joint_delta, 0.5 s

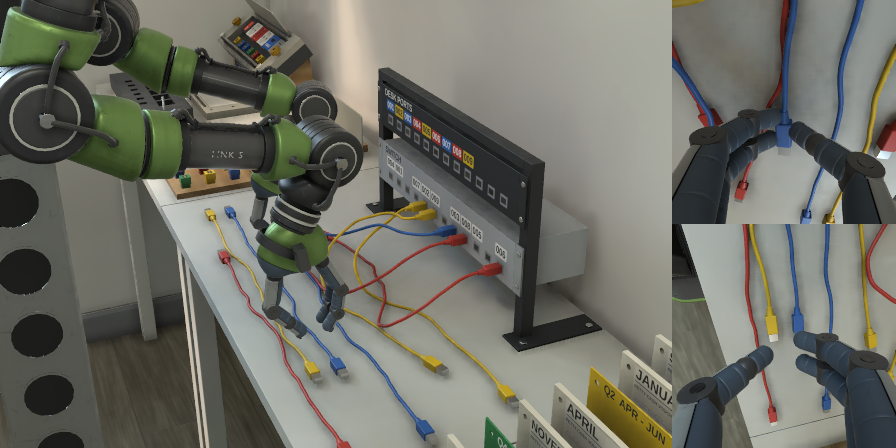R joints -4 -30 107 1 -106 5, 219 -213 886, 18 -2 -98, 98 0 18, 18, tips 0 -18 145, 12 17 147, -12 17 147. L joints -18 -9 81 7 -107 20, 302 152 831, 7 9 -99, -100 1 -7, 7, tips 0 13 144, 12 -11 146, -12 -12 147. Torso joints 834. Base. Camera -115 -1194 1527, 32 84 -43, 93 -37 -3

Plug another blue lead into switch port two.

R500500500500500500501t500500500i500500500m500500500 L469457622400471347493t500482491i500514494m500517493 B500500500
